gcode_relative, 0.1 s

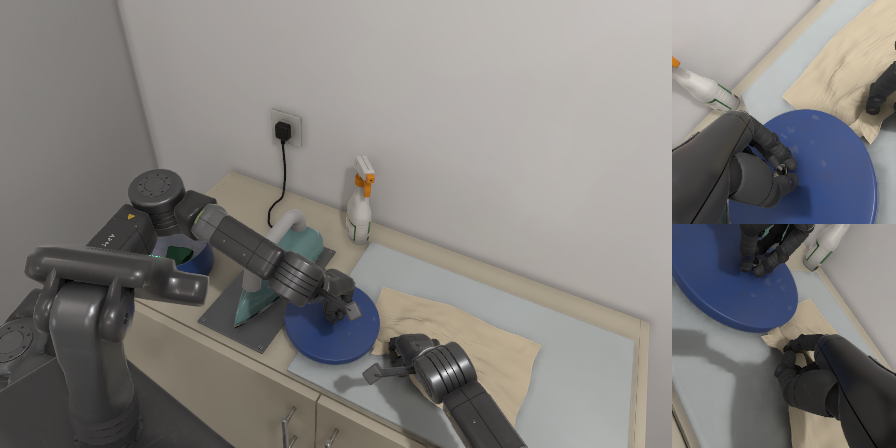R 477 -177 9, 1 1 -100, 76 65 1, 0, tips 33 78 94, 27 109 122, 5 40 64, -10 38 59, -22 37 55. L 494 -7 40, 0 0 -100, -100 0 0, 6, tips 15 -37 124, 21 -53 125, 3 -62 124, -12 -53 121, -27 -55 109. Camera -12 -328 836, 62 41 -68, 58 -81 4

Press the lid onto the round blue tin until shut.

T1 G91 G1 X-0.2 Y-0.2 Z5.7
T2 G91 G1 X0.2 Y-0.5 Z-0.1 A0.0 B0.0 C0.0 S0.0
